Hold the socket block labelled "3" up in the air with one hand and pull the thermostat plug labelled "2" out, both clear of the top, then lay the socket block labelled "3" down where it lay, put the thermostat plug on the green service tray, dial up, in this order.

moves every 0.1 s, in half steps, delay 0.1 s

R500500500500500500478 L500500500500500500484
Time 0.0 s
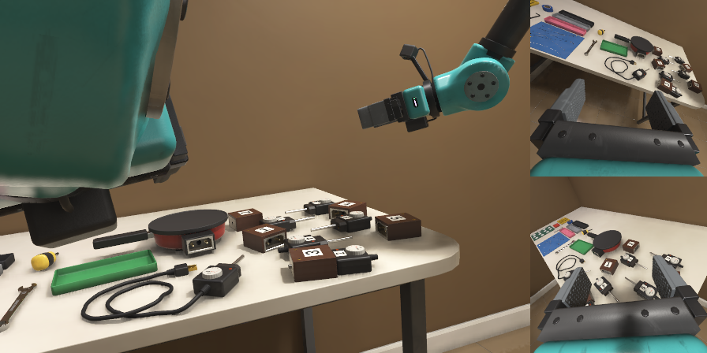C508 R549505442413523543545504589094 L466504313462530587590490543094

R495504491497496499500 L501500508500504500500
R490508476497490497500 L500502521501512502500
R483514459494484494500 L502506537503522503500
R478522444488478489500 L502508552504530505500
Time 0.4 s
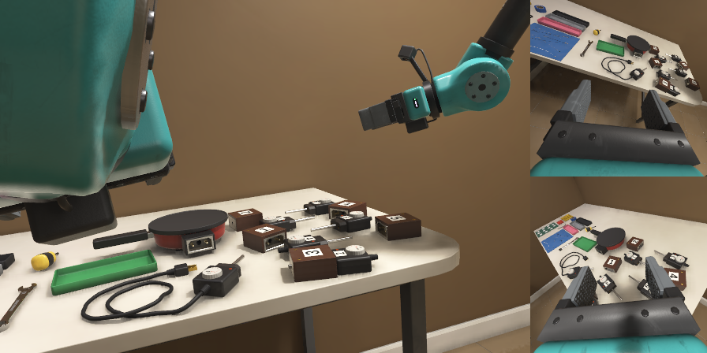C508 R548505440412524540542505590076 L466505315465530589591490539078

R477526436487474487500 L505508559504534505500
R478528433489472485500 L508510563503536503500
R483530434489472480500 L512514563501536504500
R489530440493476479500 L514514561502536506500
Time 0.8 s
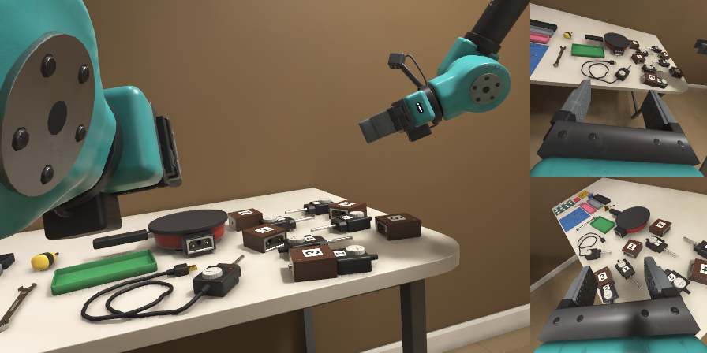C508 R543512425409537518523510597072 L468507330490527596599493512078

R492530444494476477500 L515514560502536506500
R495532447496476476500 L518518561499536504500
R498532456500478475500 L522520560499536504500
R501530464501480472500 L524522560500536506500
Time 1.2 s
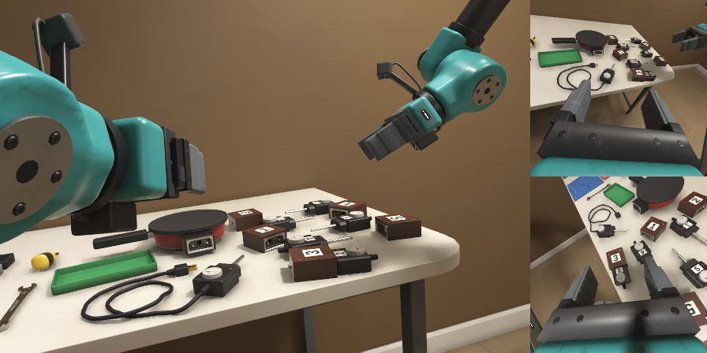C508 R542518413415552501508511599072 L472511343515526595599497485078

R500526473508482472500 L524522560498536507500
R497522484513486475500 L526524559496536506500
R495516491512490479500 L527526558496536506500
R497508497510494486500 L529526556496536508500
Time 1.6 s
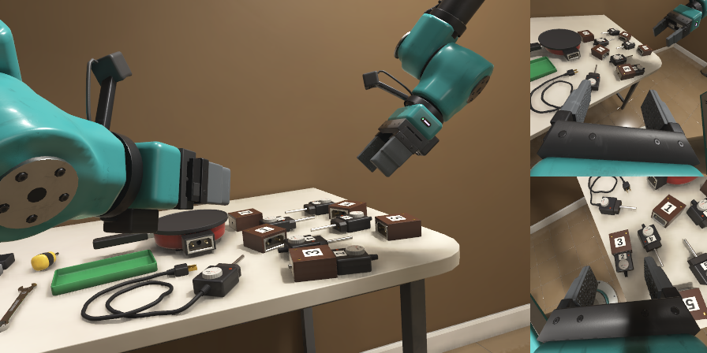C508 R542523408425566495498505600072 L477515355537529588592500461078

R498504501508496491500 L531528555496534508500
L531530555496534508500
L533532555494534508500
L534532554492534509500
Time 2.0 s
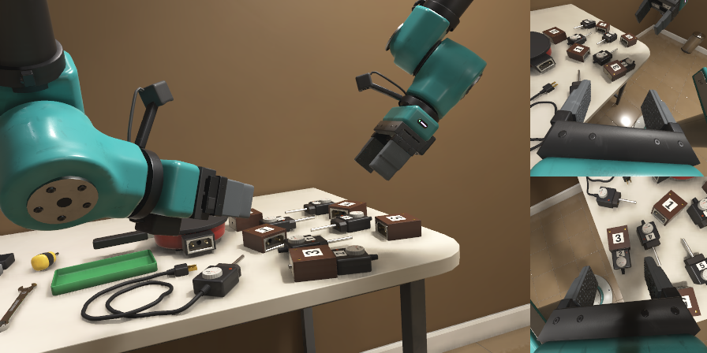C508 R541524408431572496494500600072 L484522369559535573576504436078

L534532554493534511500
L537534555494534513500
L536534553494534513500
L538536553492534513500
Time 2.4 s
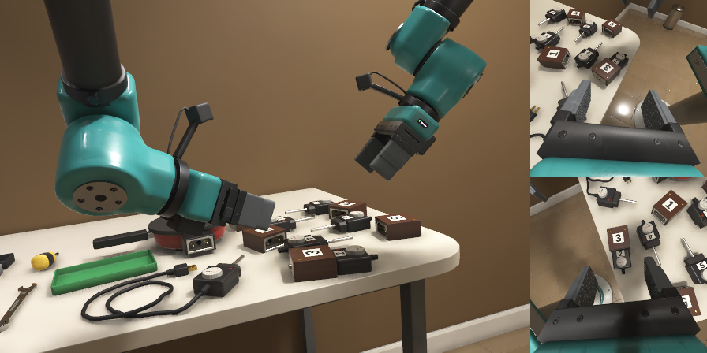C508 R541524408431572496494500600072 L492530381573544553557505418078

L538538553490532514500
L538538553490530516500
L540538552492532515500
L540536552493530517500
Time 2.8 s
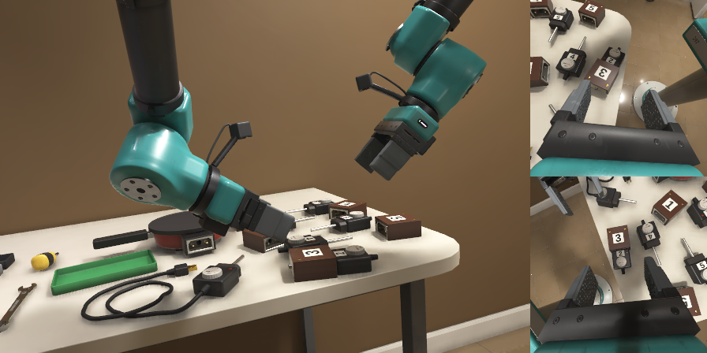C508 R541524408431572496494500600072 L501538392578555531534504406078

L540538552491530518500
L539534548491528518500
L535530541493524517500
L524520530495516512500
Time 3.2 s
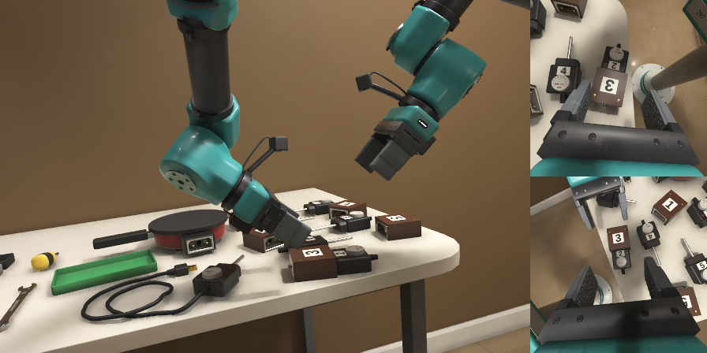C508 R541524408431572496494500600072 L509546403574566509512501401078

L514514518498508507500
hold
hold
L502502499500500500500
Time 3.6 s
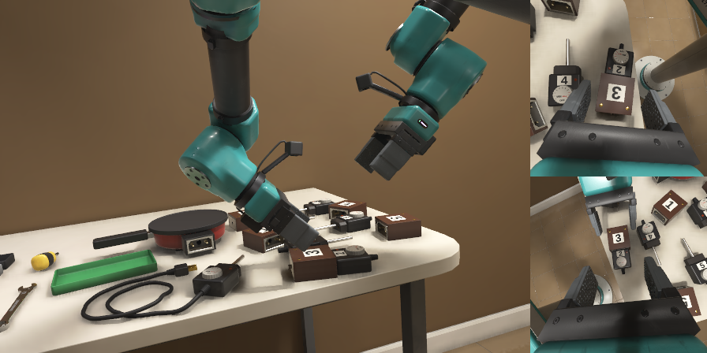C508 R541524408431572496494500600072 L512548406572570504506500400078

L509510501
L517522501
L521534501
L522542503
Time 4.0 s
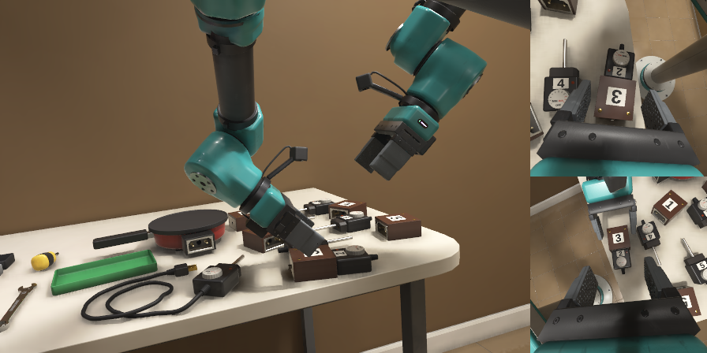C508 R541524408431572496494500600072 L515551407572569504506500400078

L515542501
L506536500
L502528499
L500518500
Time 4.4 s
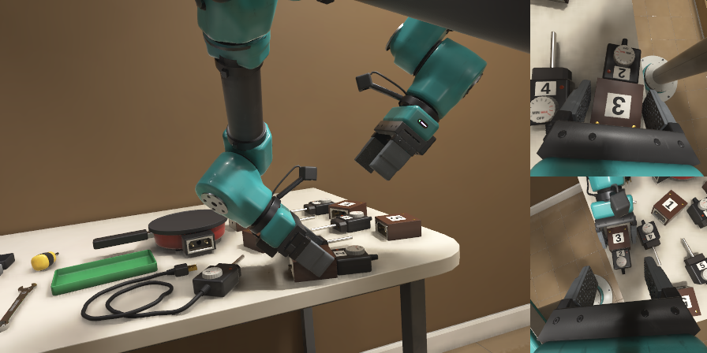C508 R541524408431572496494500600072 L517560407572569504506500400078

L500508500
hold
L500500500500500500475
hold
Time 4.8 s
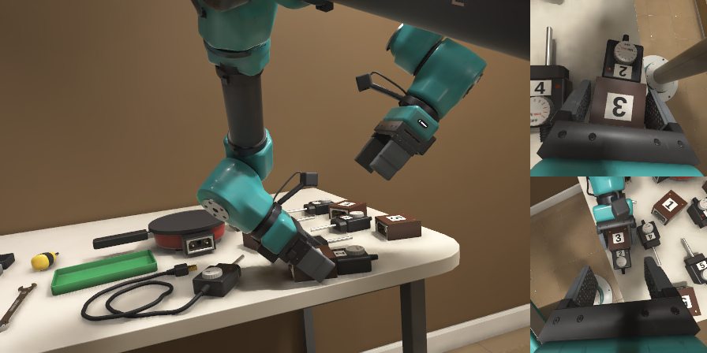C508 R541524408431572496494500600072 L517561407572569504506500400078

hold
hold
hold
hold
L500484500
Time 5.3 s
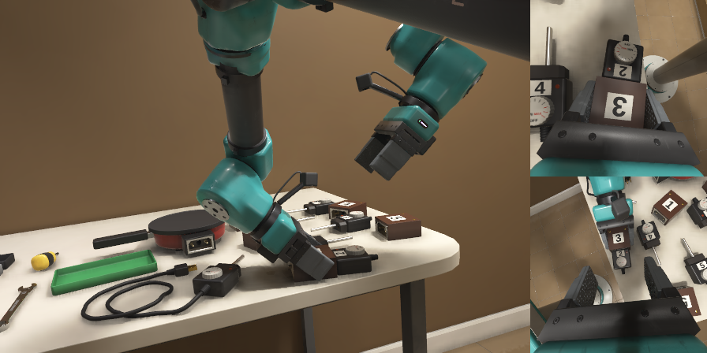C508 R541524408431572496494500600072 L517561407572569504506500400065

L500462500
L500438500
L500424500
L498418501
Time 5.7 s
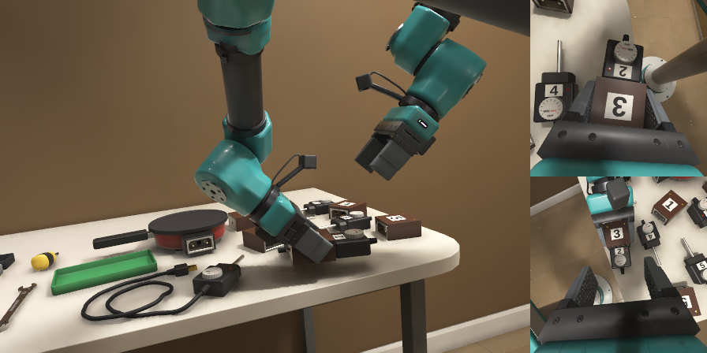C508 R541524408431572496494500600072 L517554407572570504506500400065

L500420500
L500438500
L500456500
L501480502
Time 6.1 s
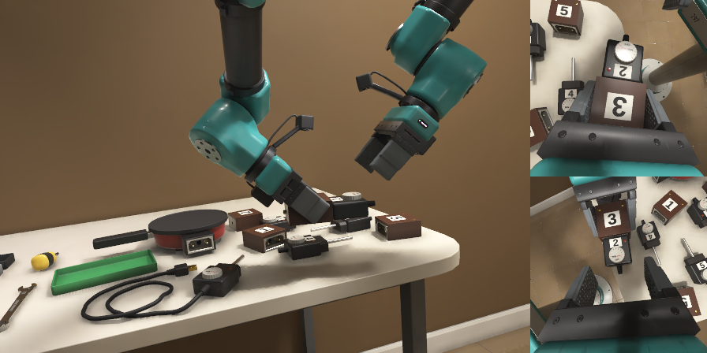C508 R541524408431572496494500600072 L517538407572570504506500400065

hold
hold
hold
R491510499
R482520497
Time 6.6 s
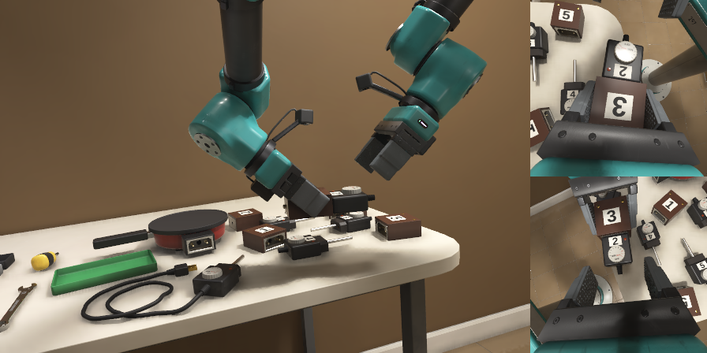C508 R541524408431572496494500600072 L517535407572570504506500400065

R476530497
R473534496
R472534497 L498498501
R477526499
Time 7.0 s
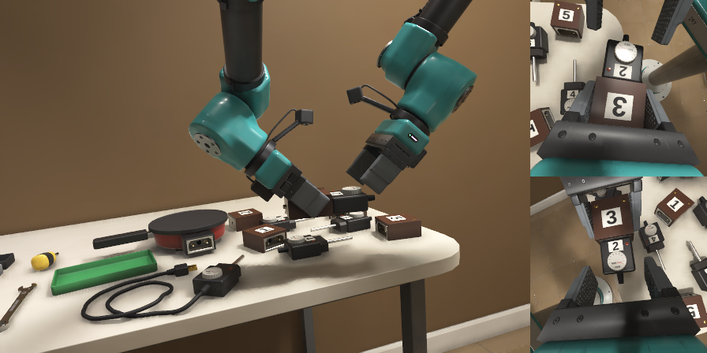C508 R536530407431572496494500600072 L517535407572570504506500400065

R483518499
R489512499
R496504499
R498502501
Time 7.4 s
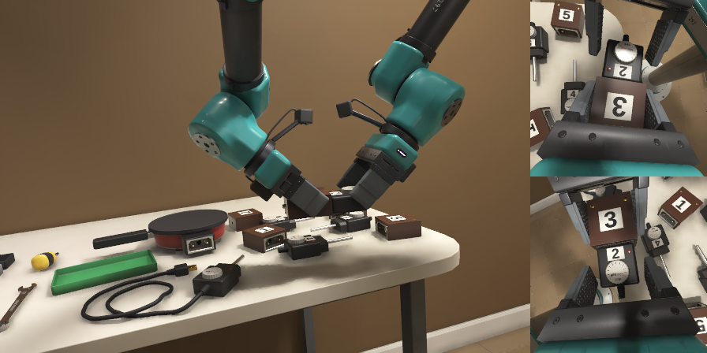C508 R532535407431572496494500600072 L517535407572570504506500400065

hold
R500500500500500500471
hold
hold
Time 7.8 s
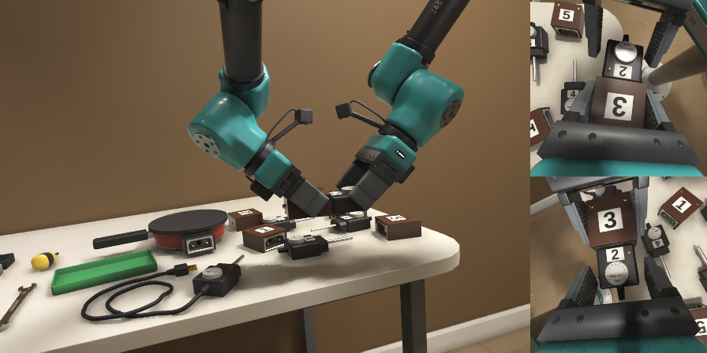C508 R532535407431572496494500600072 L517535407572570504506500400065

hold
hold
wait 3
R504500501
R509500501
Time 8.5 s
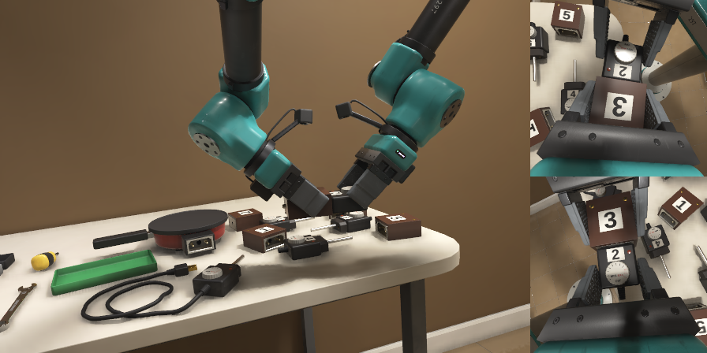C508 R532535407431572496494500600055 L517535407572569504506500400065

R515500501
R521500501
R534498501
R546498504 L489498497
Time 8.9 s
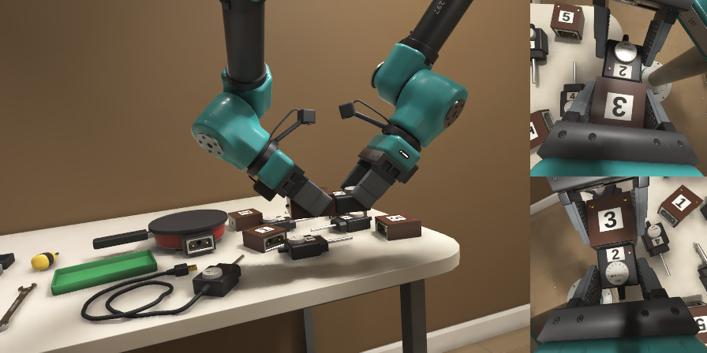C508 R534535407431572496494500600055 L519535407572569504506500400065

R560498504
R563500505
R564500504
R560500504
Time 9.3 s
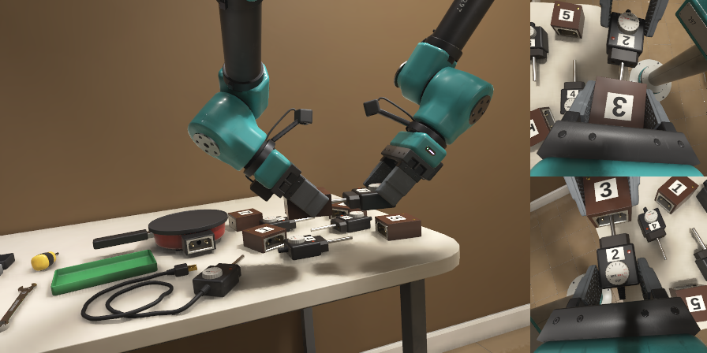C508 R543535407431572496494500600055 L517535407572569504506500400065

R547500503
R532502502
R515500501
hold
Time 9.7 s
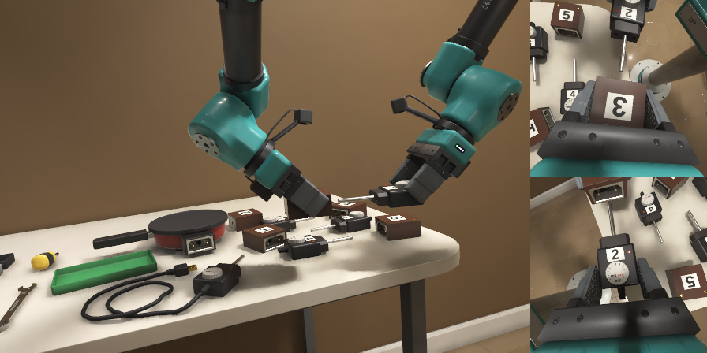C508 R555535408431572496494500600055 L517535407572569504506500400065

hold
R500500500
L500502500
L500516500
L500536500
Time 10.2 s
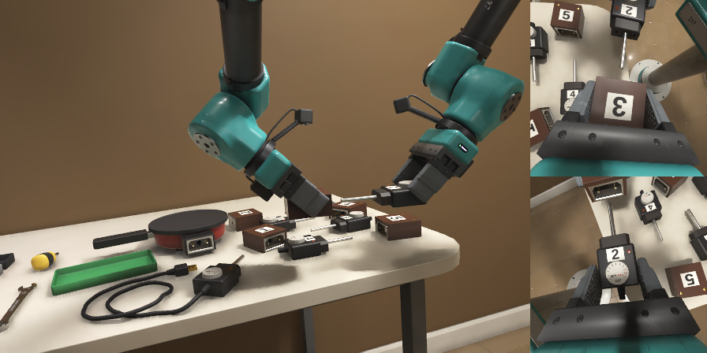C508 R556535408431572496494500600055 L517535407572569504506500400065

L500558500
L500572500
L500576500
L500574500
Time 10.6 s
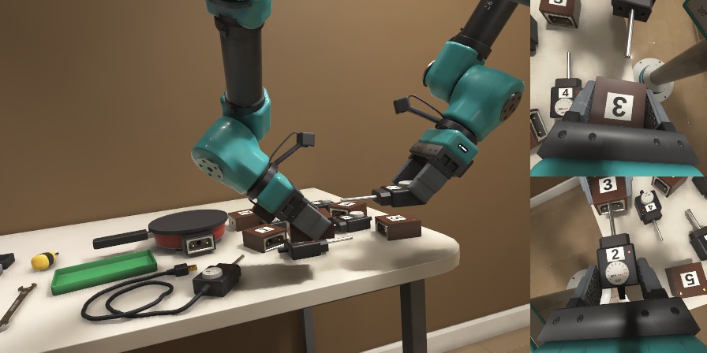C508 R556535408431572496494500600055 L517547407572569504506500400065

L500556500
L500540500
L498522501
L500512500500500500513
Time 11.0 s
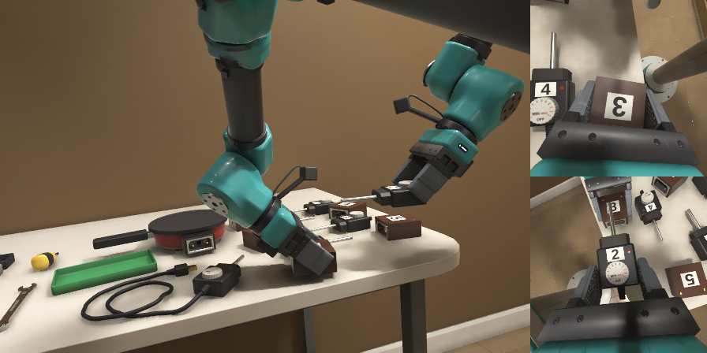C508 R556535408431572496494500600055 L517559407572569504506500400065

L499504498
hold
hold
hold
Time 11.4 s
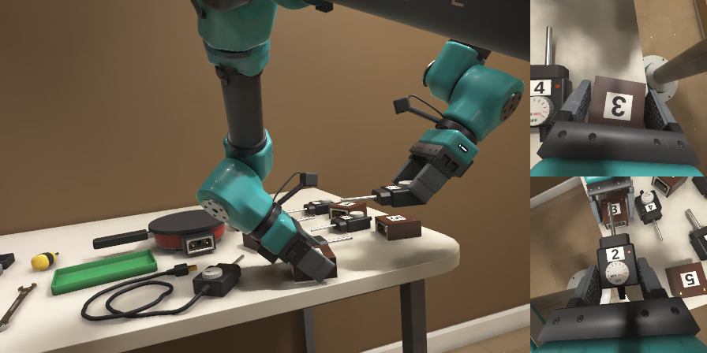C508 R556535408431572496494500600055 L517562407572569504506500400078

hold
L496480501
L492458501
L485434494500498500500
R496500501 L481420487500496500500
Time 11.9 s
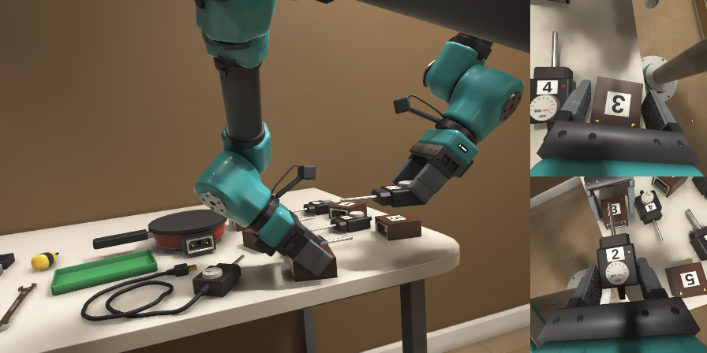C508 R556535408431572496494500600055 L516557407572569504506500400078

R480500502500498500500 L472414473502492499500
R456500506 L467422456503490497516
R428500511500496500500 L462436441503486497500
R408502515500494500500 L458442430503482497500
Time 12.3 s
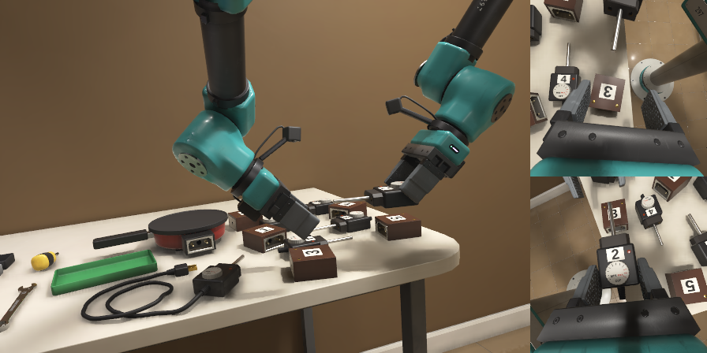C508 R553535409431572495493500600055 L512542403572569508510501401079

R400502516500494500500 L456448424503480495500
R396500515501496502500 L456450422504480494500
R396500515501496502500 L456452424504480494500
R394500518500496500500 L455450420505478496500
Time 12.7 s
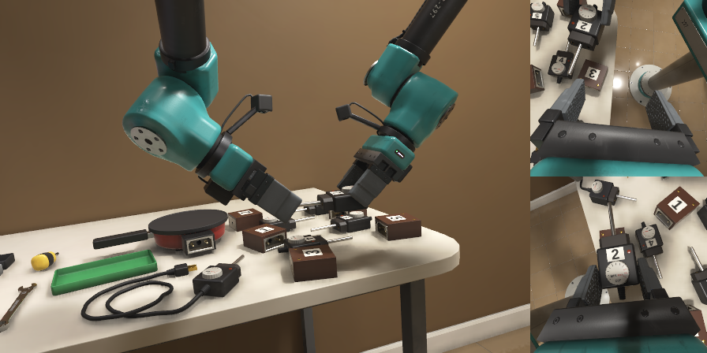C508 R533536412431572492489500599055 L502529387572567520524503403094

R394500518500496500500 L455450420503478497500
R396500517503496501500 L456452422503480495500
R394500518503494501500 L456452422504480494500
R396500517500494500500 L460454429505482496500
